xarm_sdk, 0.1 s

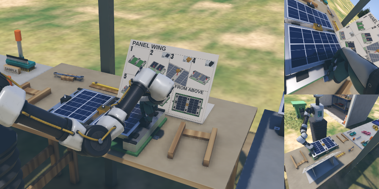R 553 -394 70, 0 0 -100, 71 71 0, 2, tips 18 34 106, 18 60 108, 7 43 74, -10 41 66, -21 39 60. Base. Camera -528 -885 811, 80 38 -47, 44 -90 2
arm.set_servo_cartesian([553.3, -394.3, 70.3, -180.0, -0.2, 135.0])
arm.set_gripper_position(20)
arm.move_thumb(17.6, 34.5, 106.3)
arm.move_index(18.3, 60.2, 108.0)
arm.move_middle(6.6, 43.2, 74.1)
arm.move_ring(-9.5, 40.7, 66.1)
arm.move_little(-21.0, 39.1, 59.5)
base.move(0.0, 0.0, 0.0)

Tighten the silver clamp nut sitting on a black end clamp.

arm.set_servo_cartesian([553.3, -394.7, 69.4, -180.0, -0.3, 134.2])
arm.set_gripper_position(0)
arm.move_thumb(17.7, 36.8, 104.8)
arm.move_index(19.3, 54.5, 105.5)
arm.move_middle(6.6, 43.2, 71.5)
arm.move_ring(-9.5, 40.7, 63.6)
arm.move_little(-21.0, 39.1, 57.5)
base.move(-0.1, 0.0, 0.0)
